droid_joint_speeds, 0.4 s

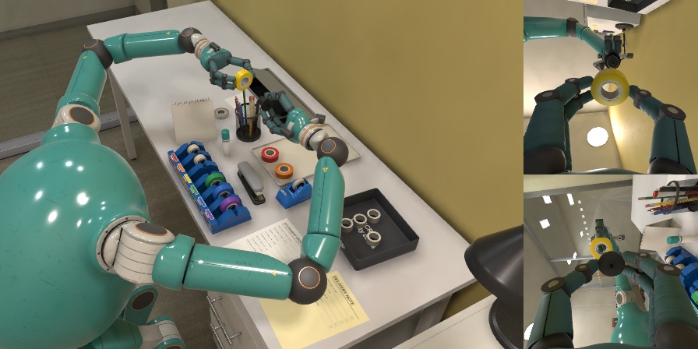R joints 92 59 -32 95 -33 52 -56, 544 -5 273, -10 100 2, -4 1 -100, 31, tips 0 -25 145, 12 24 146, -12 24 147. L joints 95 90 -44 107 -9 42 21, 527 107 300, 12 -99 -6, 99 12 -2, 46, tips 0 32 146, 12 -31 147, -12 -31 147. Torso joints 274. Base. Camera -22 -874 985, 39 62 -68, 85 -53 0

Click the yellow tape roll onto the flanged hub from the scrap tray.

[-0.03, -0.11, 0.05, 0.04, 0.07, -0.15, -0.09, 0.87, 0.000, 0.000, 0.000, 0.000, 0.000, 0.000, 0.000, 0.000, 0.000, 0.18, -0.11, -0.17, 0.03, -0.07, -0.15, 0.05, 0.76, 0.000, 0.000, 0.000, 0.000, 0.000, 0.000, 0.000, 0.000, 0.000, -0.001, 0.000, 0.000, 0.000]
